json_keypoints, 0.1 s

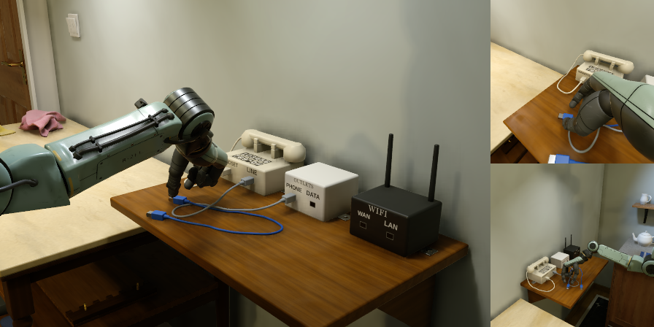R 611 94 40, -6 49 -87, 99 11 0, 14, tips 19 32 148, 20 79 150, 8 52 89, -14 48 79. Camera -55 -674 424, 71 63 -32, 66 -75 -1
{"arm": {"points": [617.6, 35.2, 144.6, 594.0, 92.5, 40.4, 627.9, 96.4, 40.4], "thumb": [19.4, 32.5, 148.5], "index": [20.4, 79.3, 149.9], "middle": [8.1, 52.1, 89.0], "ring": [-13.6, 48.1, 79.5]}}

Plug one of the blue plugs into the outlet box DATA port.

{"arm": {"points": [618.1, 36.5, 132.6, 594.4, 93.8, 28.5, 628.3, 97.7, 28.5], "thumb": [20.0, 32.5, 148.5], "index": [20.6, 79.5, 150.3], "middle": [8.0, 52.3, 89.0], "ring": [-13.6, 48.2, 79.0]}}
